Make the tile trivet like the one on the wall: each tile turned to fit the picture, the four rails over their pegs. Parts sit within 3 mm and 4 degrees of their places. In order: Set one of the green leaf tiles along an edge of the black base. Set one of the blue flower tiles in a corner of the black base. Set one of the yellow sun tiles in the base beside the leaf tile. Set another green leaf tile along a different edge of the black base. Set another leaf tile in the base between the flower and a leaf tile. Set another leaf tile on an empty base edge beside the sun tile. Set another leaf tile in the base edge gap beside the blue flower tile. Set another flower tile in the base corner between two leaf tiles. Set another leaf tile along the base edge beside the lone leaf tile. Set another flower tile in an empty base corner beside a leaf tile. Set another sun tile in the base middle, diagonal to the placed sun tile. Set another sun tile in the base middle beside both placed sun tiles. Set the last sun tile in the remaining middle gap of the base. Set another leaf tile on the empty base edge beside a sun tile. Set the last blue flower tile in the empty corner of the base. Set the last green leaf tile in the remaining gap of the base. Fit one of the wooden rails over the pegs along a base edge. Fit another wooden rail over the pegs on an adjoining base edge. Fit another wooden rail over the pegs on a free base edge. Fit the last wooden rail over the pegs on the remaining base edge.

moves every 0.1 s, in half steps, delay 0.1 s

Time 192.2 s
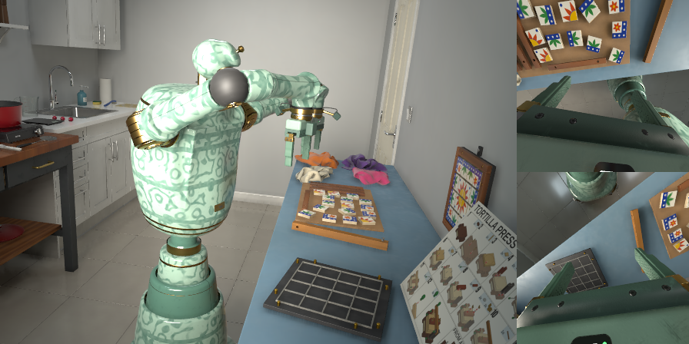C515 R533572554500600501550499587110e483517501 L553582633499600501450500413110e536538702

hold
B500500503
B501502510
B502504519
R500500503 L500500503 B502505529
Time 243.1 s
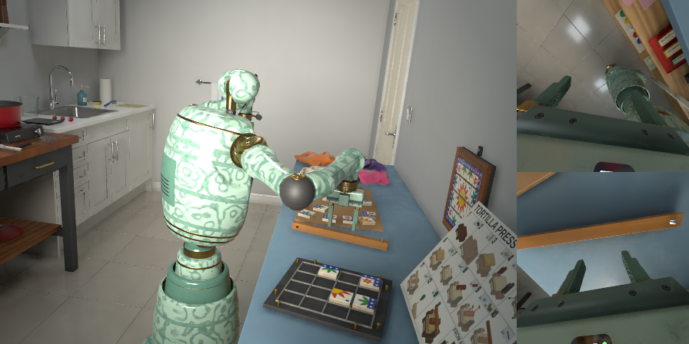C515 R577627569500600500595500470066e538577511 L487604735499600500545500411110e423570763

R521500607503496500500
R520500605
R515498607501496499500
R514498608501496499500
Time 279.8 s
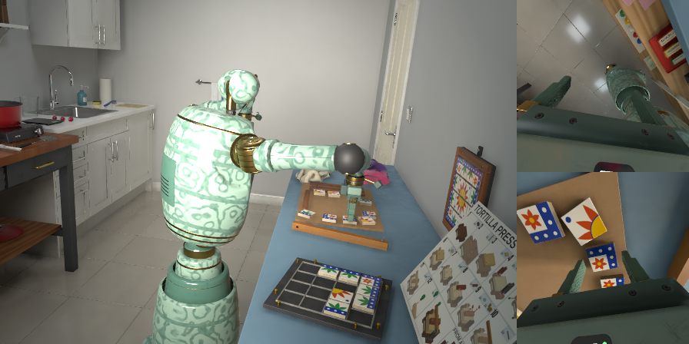C515 R593637611500600501484501401066e569566543 L487604735499600500545500411110e423571763

hold
hold
R499498499500500500477
hold
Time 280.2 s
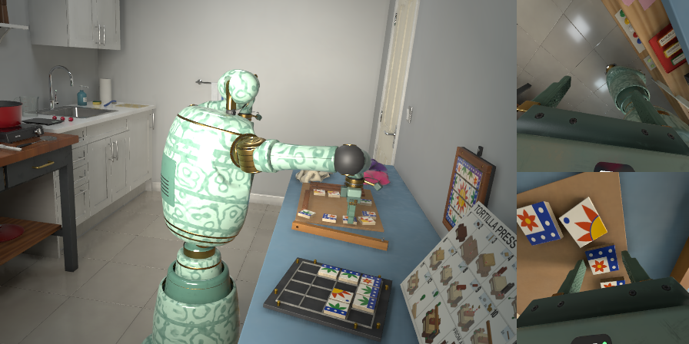C515 R593638611500600501484501401066e569566543 L487604735499600500545500411110e423571763

hold
R500500500
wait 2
R499488501500500500490
R499474499
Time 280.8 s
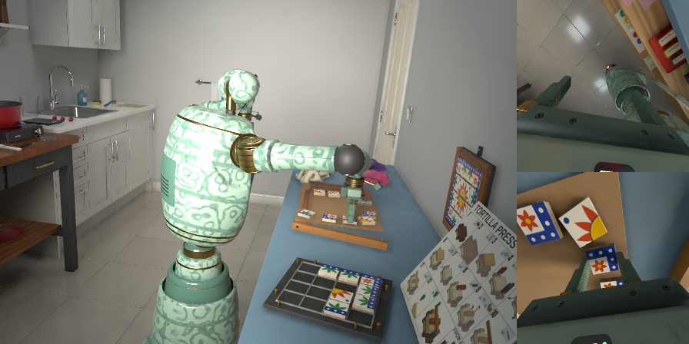C515 R593637611500600501484501401049e569566543 L487604735499600500545500411110e423571763

R496468487
R494468473500502500500
R492472450
R486476430500504500500
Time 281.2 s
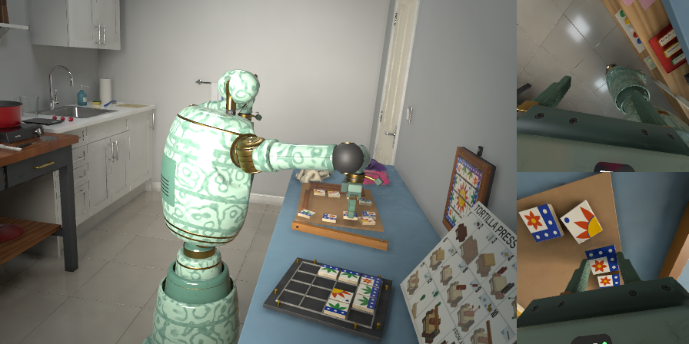C515 R593632608500600501484501401049e567564540 L487604735499600500545500411110e423571763

R484482413
R483488400499504501500
R482492396499504501500
R480496395497504500500
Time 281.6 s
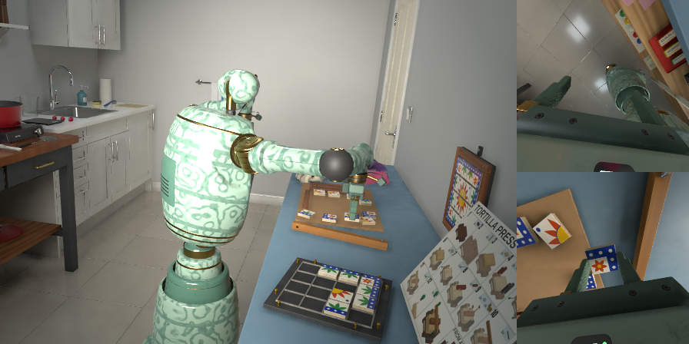C515 R590627590500600501481501402049e555567525 L487604735499600500545500411110e423571763

R479500396497504500500
R480500395499504501500
R482500393499506501500
R480500395e423550468
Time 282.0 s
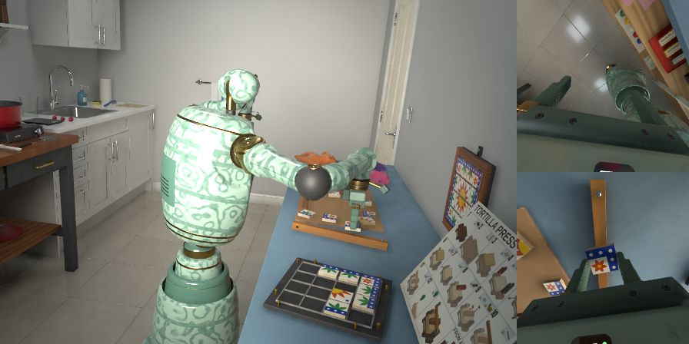C515 R585627564500600502478502403049e534580509 L487604735499600500545500411110e423571763

R480500395497504500500e423546474
R482500393497504500500e430532481
R482498393497504500500e433518484
R481500392499506501500e438508487
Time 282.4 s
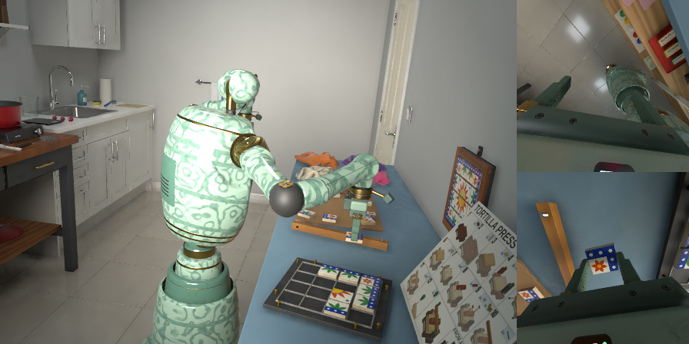C515 R581627541501600501475501403049e517588504 L487604735499600500545500411110e423571763

R481500392e442496488
R482498391497504500500e449488490
R482498393497504500500
R482498393497504500500
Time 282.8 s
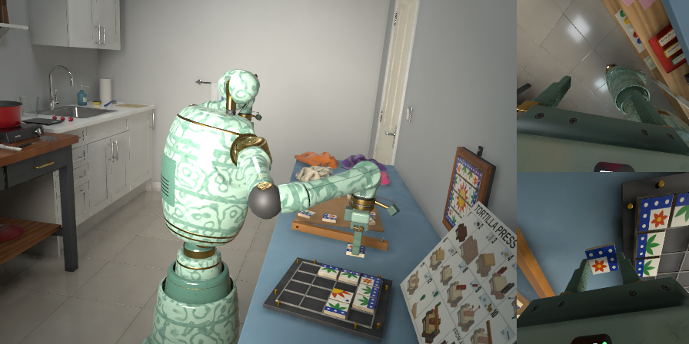C515 R577627517501600501471501404049e506586502 L487604735499600500545500411110e423571763

R482498393497504500500
R482498393499504501500e482490498
R482500391500504500500e489496500
R482500391499504499500
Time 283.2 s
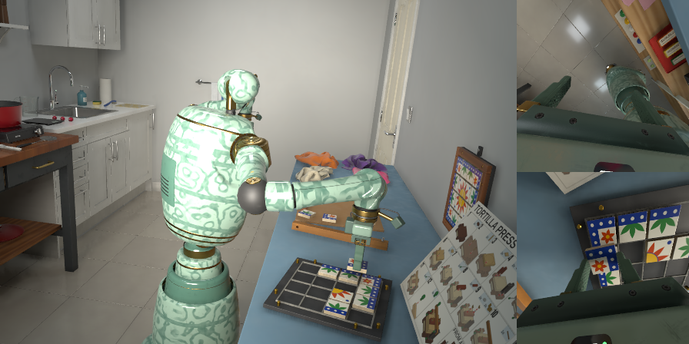C515 R574627495500600502469502405049e502584502 L487604735499600500545500411110e423571763

R481504392497506500500
R482506396
R484510405497504500500
R487512416497504500500e524496502
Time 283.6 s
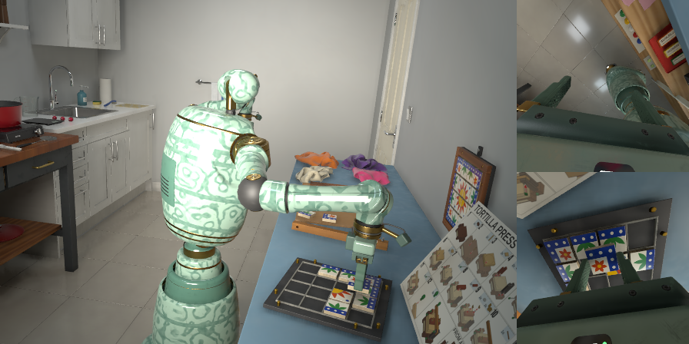C515 R570628472501600502465502406049e504581501 L487604735499600500545500411110e423571763

R488512432497504500500e528502501
R492510447497504500500
R495508463
R496504479
